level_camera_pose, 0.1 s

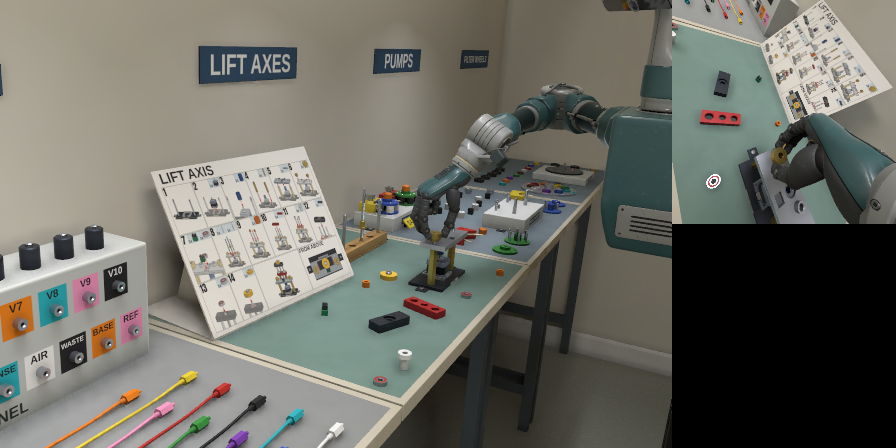R 225 381 1328, 2 100 1, -99 2 -17, 21, tips 15 28 124, 24 64 126, 7 63 125, -10 40 65, -21 39 60. Base. Camera 504, 1 27 96, 100 -5 0
R556595582502600501401502483021t500500500i500500500m500500500r500500500l500500500 B500500500

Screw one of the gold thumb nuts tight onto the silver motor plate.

R556595582501600500407501464004t500513496i498492497m499495498r500500497l501500497
